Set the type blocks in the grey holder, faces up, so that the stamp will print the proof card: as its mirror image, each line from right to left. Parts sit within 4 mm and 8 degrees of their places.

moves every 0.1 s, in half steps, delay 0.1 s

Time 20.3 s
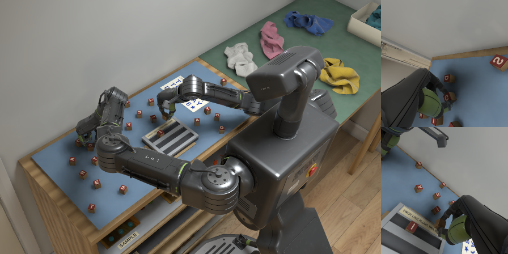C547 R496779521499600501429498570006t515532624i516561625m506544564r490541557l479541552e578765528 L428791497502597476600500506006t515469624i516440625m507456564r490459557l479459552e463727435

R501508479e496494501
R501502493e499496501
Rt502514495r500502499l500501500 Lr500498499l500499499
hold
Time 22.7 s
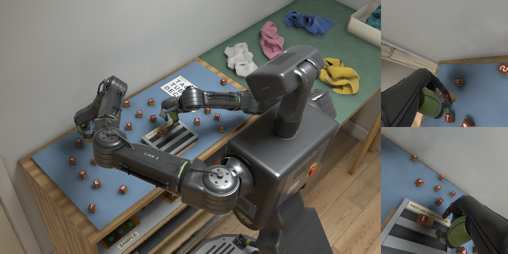C547 R503782522502600501448500586017t515525624i515569625m506544570r490541562l478540555e580763532 L429779497501597477600500502007t515469624i516440625m507455563r490457556l478458551e461720433

R576496554503554491500m500500502r500500502l501499504e522366594 L527498507500538500500
R587496565501562490500m500500502r500500502l500500502e527352585 L537498511500556500500
R598496571501570490500r500500502e533368560 L548498514500570500500
R607496576500578489500l500500501e540392542 L557496513500582500500
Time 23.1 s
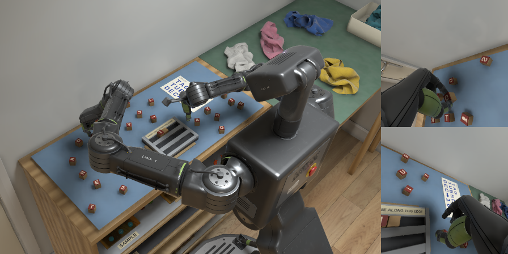C547 R520782534509600501489500599017t515525624i516569625m506544574r490541565l479539559e586734549 L435779500493597477595500468007t515469624i516440625m507455563r490457556l478458551e457718425

R611498581496582487500r500499501e550420529 L560498513500588500500
R614498583494582489500e557434522 L561498515501592499500
R610504579494580489500e560448516 L560498516501590499500
R606518575493576490500e551456511 L558498515501590499500
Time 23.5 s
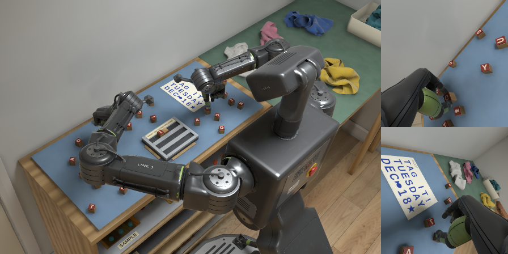C547 R545782552515598491548500588017t515525624i516569625m506544574r490540566l478539560e599720554 L447779504480597487554500416007t515469624i516440625m507455563r490457556l478458551e454717414

R587524563493562493500e540462505 L558498515501592499500e495496479
R557520542496540496500e521476501 L557500513500590497500e497496483
R531510522497522497500e508486500 L552496512501584499500e499490496
R513504507 L545498511501578499500e499494507
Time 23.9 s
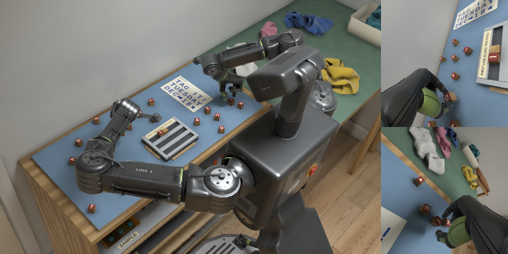C547 R561787563514597481579501562017t515525624i516569625m506544574r490540566l478539560e605714555 L460779508476597502489499401007t515469624i516440625m507455563r490457556l478458551e454715409

R503500500 L544498512501576499500
R500498497501500499500 L545498514501574499500e505540524
L545498514501576499500t502485496i502513496r499500500e509562531
L547500512500580500500
